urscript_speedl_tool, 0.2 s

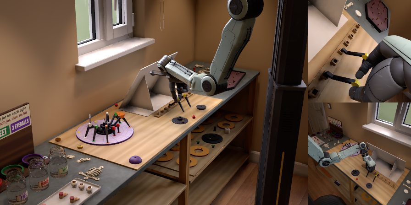R 139 895 2297, 12 99 -8, 52 0 85, 9, tips 20 36 149, 21 76 150, 8 52 90, -13 48 80. Base. Camera 979, 0 37 93, 100 -1 0

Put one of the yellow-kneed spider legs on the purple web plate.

speedl(in_tool([0.002, -0.002, 0.018, 0.00, 0.00, 0.00]), a=5)
rq_move(253)
set_thumb([0.003, 0.020, 0.000])
set_index([0.005, -0.024, 0.000])
set_middle([0.000, 0.000, 0.000])
set_ring([0.000, 0.000, 0.000])
set_base([0.000, 0.000, 0.00])
